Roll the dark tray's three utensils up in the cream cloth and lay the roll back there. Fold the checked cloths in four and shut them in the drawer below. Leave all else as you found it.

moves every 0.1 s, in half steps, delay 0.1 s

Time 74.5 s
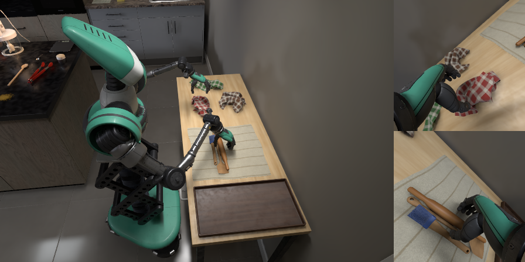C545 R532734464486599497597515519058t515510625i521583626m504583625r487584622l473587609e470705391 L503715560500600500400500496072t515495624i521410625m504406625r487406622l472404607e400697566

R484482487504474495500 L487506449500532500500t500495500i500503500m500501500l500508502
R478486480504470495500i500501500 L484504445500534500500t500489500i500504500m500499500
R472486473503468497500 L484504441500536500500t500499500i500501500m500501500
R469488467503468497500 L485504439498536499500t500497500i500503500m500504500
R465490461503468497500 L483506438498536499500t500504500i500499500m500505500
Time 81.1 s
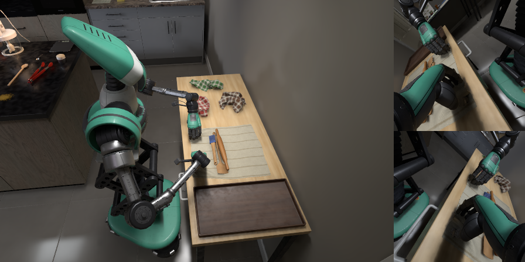C545 R496743433500600500491500600039t514517624i521570626m504571625r488568622l473569609e447695346 L490743492500600500491500600038t514482625i521431625m504428625r488432622l472431609e420705558

R498504506t501506500i500495500m500495500r500495500l500495500 L501506494t500494500i500506500m500506500r500505500l500505500
R498504506t501506500i500494500m500495500r500495500l500495500 L501504494t500494500i500506500m500506500r500505500l500505500
R499506506t500506500i500494500m500495500r500495500l500495500 L500504496t500493500i500506500m500506500r500505500l500505500
R499506506t500506500i500494500m500495500r500495500l500495500 L500506496t500493500i500507500m500506500r500505500l500505500
R499506506t500507500i500493500m500495500r500495500l500495500 L500506496502500501500t500493500i500507500m500506500r500505500l501506500
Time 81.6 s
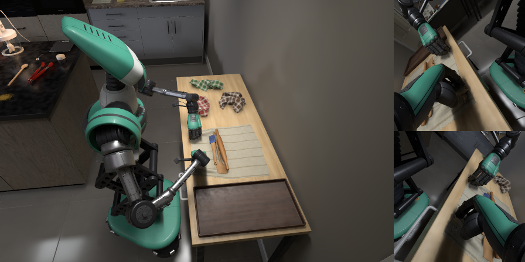C545 R496743434500600500491500600027t515522625i521563626m504564625r488560622l473562609e447696347 L490743490500600500491500600023t515475625i521437626m504436626r488439622l472439609e421706558

Rt500507500i500493500m500495500r500494500l500495500 L502504496t500493499i500507499m500506499r500505500l501506500
R500504504t501508499i500493499m500495500r500494500l500495500 L502506496t500493499i500508499m500506499r500505500l500506500
R498506504t500507500i500492499m500495500r500494500l500495500 L501506498t500494500i500508499m500506500r500505500l500505500
Rt500507500i500491499m500495500r500494500l500495500 Li500506499r500505500l500505500
Rm500495500r500495500l500495500 Lt500496500i500501499m500505500r500506500
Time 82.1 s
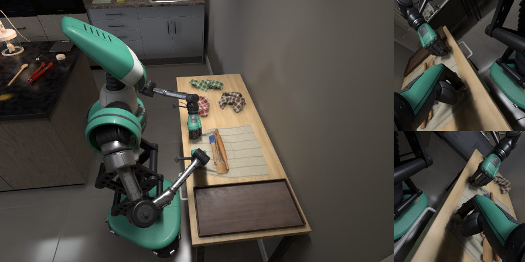C545 R495743436500600501491499600012t515530624i521557626m504557625r487553622l472555609e448696348 L490743489500600500491500600007t515466624i521445626m504444625r488446622l472447609e422707557

R499504497t500507500i500498499m500495500 Lt500494500m500506500
Rt501507500m500495500 L498504504t501493499
Rt501508499m500495499 Lt501493500m500500499
Rt501507499i500498499m500497499 Lt501492499
Rt502512496i499492498m500496498 Lt501489497i499504499m501505498
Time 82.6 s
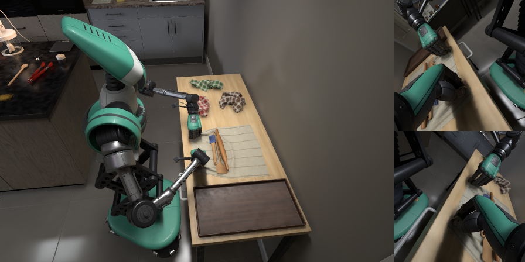C545 R495742436500600501491499600000t514537626i521554626m504551626r487547622l472549609e448696348 L490743489500600500491500600000t514462625i521446625m504448626r487453622l472451609e422706557

Rt502520493i499488496m500494497 Lt502482493i499509497m501509497
Rt503525489i499485494m501492496 Lt503477489i499513495m501511496
R503500499t503525490 L501502503
R504492500m501492496 L503492503
R506480501 L506480502t503477490
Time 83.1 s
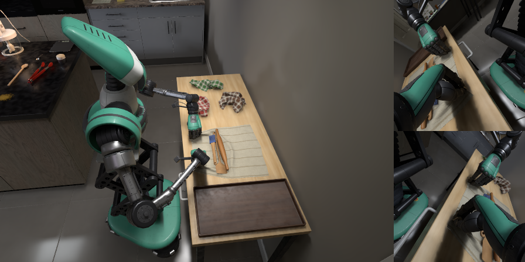C545 R495743436500600501491499600000t514540625i522552626m504551626r487547622l472549609e448696348 L490743489500600500491500600000t515460625i521446626m504448626r487453622l472451609e422706557

R511468500i497487495 L510468502
R515464500 L513462501
R517462501 L514462502
R519464502 L519464502
R522464501 L523464503
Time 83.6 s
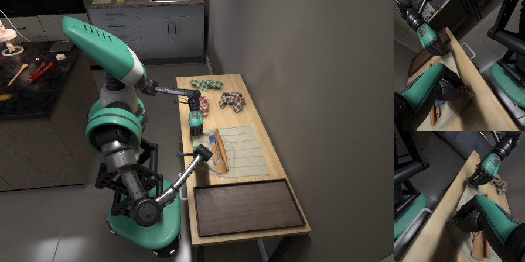C545 R498735436500600501491499600000t514540625i522551626m504551626r487547622l472549609e451695348 L493735489500600500491500600000t515459625i522446626m504448627r487453622l472451609e426705557

R525466502 L525464502
R527466503 L527468503500502500500
R530470502 L530472502
R532474501498500499500 L532474503
R534476502 L533476503
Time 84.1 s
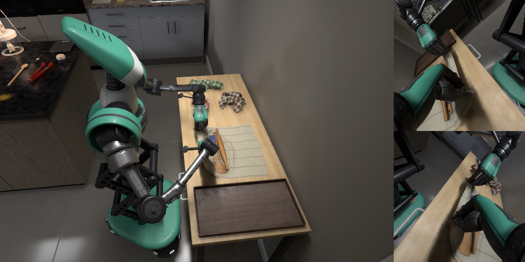C545 R505726437500600501491499600000t514540625i522551626m504551626r487547622l472549609e456694351 L500727490500600500491500600000t515459625i522446626m504448627r487453622l472451609e434704555

R536478502 L536478502
R538482503 L538482503
R540488504 L540488504
R540492504 L540492504
R540494502 L542494503
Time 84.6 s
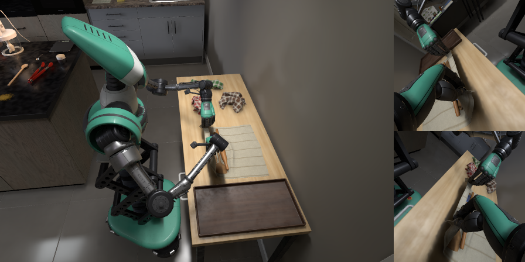C545 R514722438500600500491500600000t514540625i522551626m504551626r487547622l472549609e463694357 L509722491500600500491500600000t515459625i522446626m504448627r487453622l472451609e442702552

R539496501 L538496503
R530498502 L528498501
R519500502 L517498501
L508498501
hold
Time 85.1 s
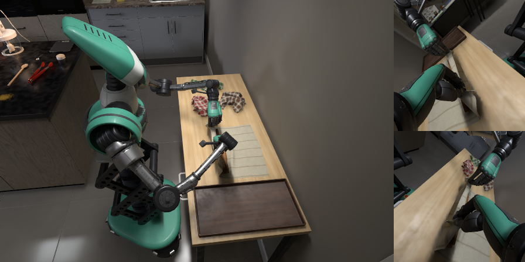C545 R523721438500600500491500600000t514540625i522551626m504551626r487547622l472549609e468693361 L517721492500600500491500600000t515459625i522446626m504448627r487453622l472451609e448700549

hold
R509500499500500504500 L508502501500500504500
R519502502499500508500 L519504502501500509500
R530506502499500513500 L530506502499500513500
R535510504499500517500 L536508502500498515500
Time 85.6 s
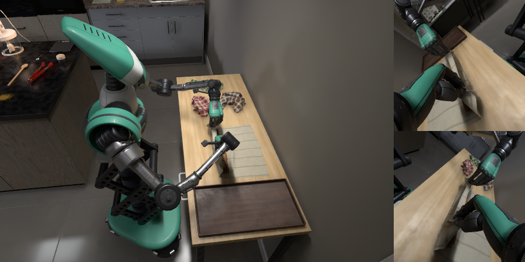C545 R524721438498600500491500600000t514540625i522551626m504551626r487547622l472549609e470693363 L519721492498600500491500600000t515459625i522446626m504448627r487453622l472451609e451699548

R538510503499502517500 L535510504499498517500
R535512504497502516500 L533512503499500517500
R530514502497500516500 L530516502499500517500
R528516501499500517500 L530516502500500515500
R528518501498500514500 L527518503499500513500
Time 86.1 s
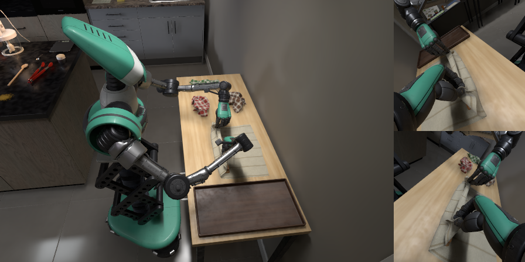C545 R533724440482598498491500600000t514540625i522551626m504551626r487547622l472549609e478690373 L527724493482598498491500600000t515459625i522446626m504448627r487453622l472451609e460695541

R525522502499500513500 L525522502499500513500
R525526502499500513500 L523526501499500513500
R523528501499500513500 L523528501499500513500
R522530501498500510500 L522530501500500511500
R520532500498500510500 L519532502502500512500
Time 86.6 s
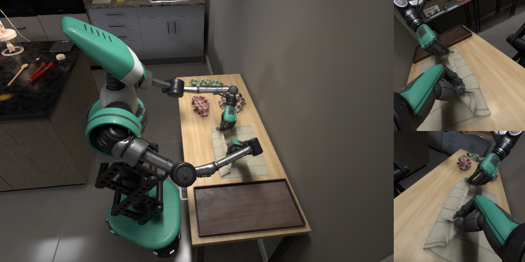C545 R539730440469595498491500600000t514540625i522551626m504551626r487547622l472549609e484687385 L533730493469595496491501600000t515459625i522446626m504448627r487453622l472451609e468690533

R513528499499500508500 L513526501501500509500
R508518501499500506500 L508518501499500506500
R504510500 L504510502
hold
hold
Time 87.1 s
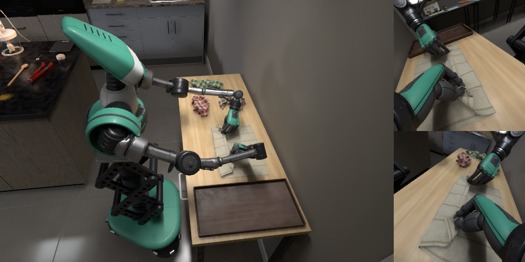C545 R542736440462593497491500600000t514540625i522551626m504551626r487547622l472549609e487683394 L536736493462592496491501600000t515459625i522446626m504448627r487453622l472451609e474685526

hold
hold
R502500496t503522491m500492496r500501500 L500502504t503478491
R501498494t502511495i499497498m500501498r499508501l498506501 L499500506t502489495i499503498m500500498r499492501l499494501
R501498494t501492499i499512501m500509498r499523503l498518501 L501500507t501508499i499489500m500487499r499481501l498483501
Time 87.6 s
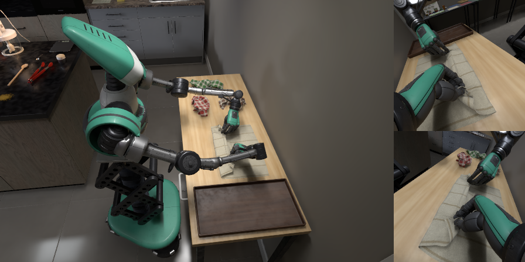C545 R542736440463593497491500600000t514540625i522551626m504551626r487547622l472549609e487682394 L536736494463593496491501600000t515459625i522446626m504448627r487453622l472451609e474685526

R501500492t501479500i499520500m501520500r500522500l500526500 L501500507t500521500i499486500m500482500r500475500l500476500
R503500493t501476501i499519500m500518500 L499500506t500524501i500481500m500485499r500479500
R502498494t500483500i500517498m500514500r501507498 L499498506t500517501i500487500m500487500r501490499l501490499
R500498496t500494500m500507500r500506499l501504499 L500498504t500506500i500489500m500491499r501496499l501494499
R501498494i500503499 L500498504
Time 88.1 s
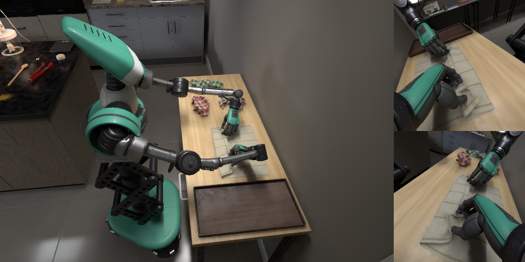C545 R543736438463593497491500600037t515520625i521572626m504571625r487570622l472575610e487682394 L536736495463593496491500600036t515480624i521428625m504429625r487426622l472427610e474684526

R501498494t500501500i500499500 L500498504i500496500m500499500
R502498494i500498501 L499498506
R502498494 L501498507
R502498494 L499498506i500502500
R501498494 L500498504i500503500
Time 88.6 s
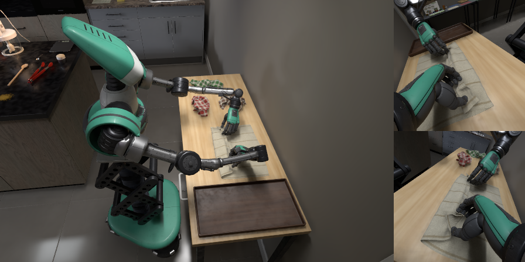C545 R543736437463593497491500600040t515519624i521575625m504574626r487575622l472576609e488682393 L537736497463593496491500600042t515481624i521422625m504425625r488425621l472423609e474684527

R501498494 L500498504i500503500
hold
L499500502
hold
hold
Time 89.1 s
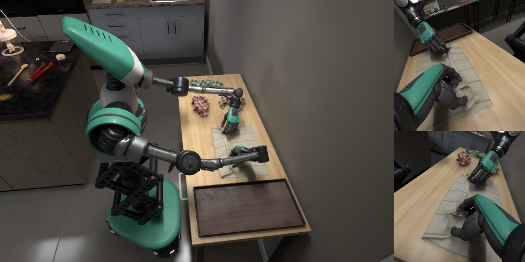C545 R543735436463593497491500600040t515519624i521575626m504574626r487575622l472576609e488681393 L537736498463593496491500600040t515481624i521425625m504425625r488425621l472423609e474684527

R502490501498504495500 L504488500502496496500
R504478500498506490500 L509474499504492491500
R509468499497510486500 L511464500506488485500
R512464498496514483500 L513464501507484483500
R513472499496522485500 L517474501506478485500
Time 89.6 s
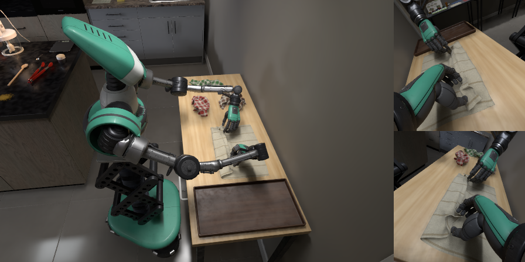C545 R545732436468595497495502600040t515519624i521575626m504574626r487575622l472576609e486683388 L538732498468595497486498599040t515481624i521425625m504425625r488425621l472423609e472686531

R518484499497528488500 L520484500505474489500
R520494500498530490500 L522492501504470491500
R522494499496532489500 L524494500504468491500
R523494501496532489500e490504474 L526496500504466491500
R524494500498532490500 L526494500506468492500
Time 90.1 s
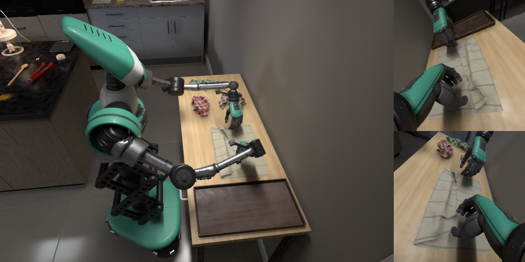C545 R550728436479598499519505598040t515519624i521575626m504574626r487575622l472576609e482686380 L544727498479598496463496593040t515481624i521425625m504425625r488425621l472423609e467690536

R524496500497532492500 L526494500506468492500
R526496500497534492500 L527496498506468492500
R526496500497532492500 L529498499504468491500
R526498500496532489500 L529498499504468491500
R529498499496532489500 L529496499506468492500
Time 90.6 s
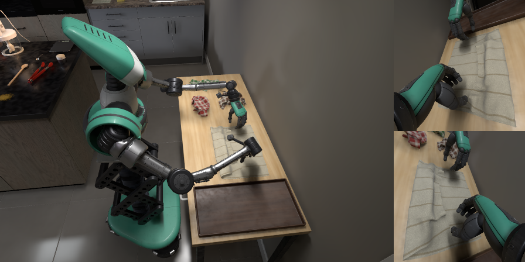C545 R556727436485599502545505589040t515519624i521575626m504574626r487575622l472576609e481687375 L551727498486599496439495579040t515481624i521425625m504425625r488425621l472423609e465692538

R529498499498532490500 L529498499506468492500
R528496501497532492500 L529498499506466492500
R530498502495532491500 L529500499506466492500
R530498502496532489500 L531498498506468492500
R530500500496532489500 L533498499503468493500
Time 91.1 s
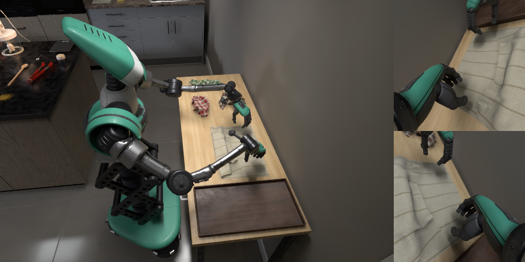C545 R565726436494600501571503571040t515519624i521575626m504574626r487575622l472576609e480688375 L560726499495600498417497556040t515481624i521425625m504425625r488425621l472423609e464693537

R530502500497534492500 L532500501502468494500
R532502501497534497500 L530504500503468497500
R534508502499534497500 L532508501503466497500
R537512501500534500500 L534512502501466498500
R537518501500534500500 L536518502501466498500
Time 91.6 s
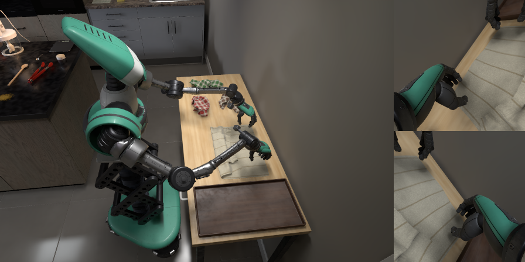C545 R573727437500600500589500546040t515519624i521575626m504574626r487575622l472576609e482688379 L568727499499600500404499529040t515481624i521425625m504425625r488425621l472423609e467692533

R537520501498532499500 L536522502501466498500
R537526501499532497500 L536526502502466501500
R537526501501532498500 L536524502500468500500
R530522500500528500500 L530520502501474498500
R522514499498520499500 L521514502501482498500
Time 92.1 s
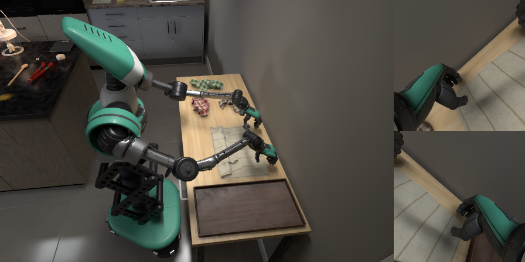C545 R583733437500600500598500518040t515519624i521575626m504574626r487575622l472576609e485686390 L578733500499600500400499499040t515481624i521425625m504425625r488425621l472423609e472689523

R511508500 L510508502502490501500
hold
hold
hold
R498504499t500502500i500496500m500497500r500497500l500497500 L497504501t500497500i500503500m500503500r500502500l500503500
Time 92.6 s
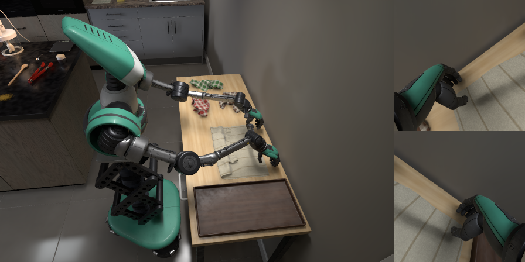C545 R586735437500600500600500510040t515519624i521575626m504574626r487575622l472576609e486685395 L580735500499600500400499491040t515481624i521425625m504425625r488425621l472423609e474687520

R496510500i500498500m500499500r500496500l500496500 L496510500499500497500i500501500m500501500r500504500l500504500
R492516499t501509499i500495499m500497499l500497500 L494516499t501490498i500505499m500503499
R489518500t500500501i500499500m500499500 L492520499t500499500i500501500m500501500
R489520500t500507499i500495499m500497499 L492522499t500493499i500504500m500503500
R489520500502502501500t499499500i501500500m500499500 L492522499t499503501i500500501m500501501
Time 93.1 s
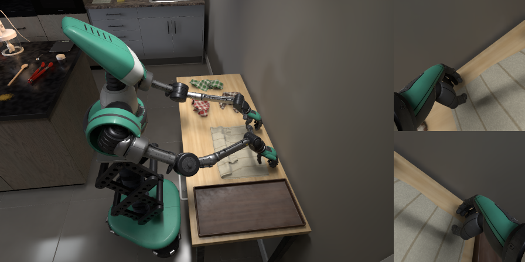C545 R585738437500600499600500510031t516525624i521570625m504572625r487571622l472573609e485686394 L579738500500600500400500491031t516474623i521429625m504428625r488429621l472427609e473689520

R492516499m500499500 L494518499t500497500i500502500m500501500
R494512499i500502501 L496510500t500503501i500499500
L497504501
Li500499500
hold
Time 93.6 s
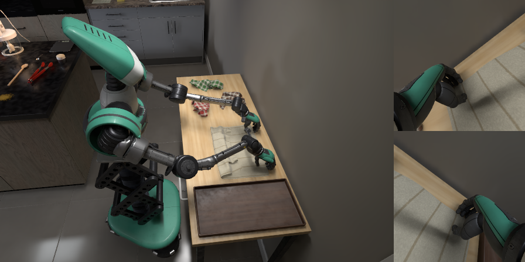C545 R583742437500600500600500509032t515524624i521571625m504571625r487571622l472573609e484688393 L578742500500600500400500491030t515475624i521430625m504429625r488429621l472427609e471691521

hold
R500500500 L500502500
R500504500 L500504500
L500504500
R498506499 L500504500
R498506499 L498506499
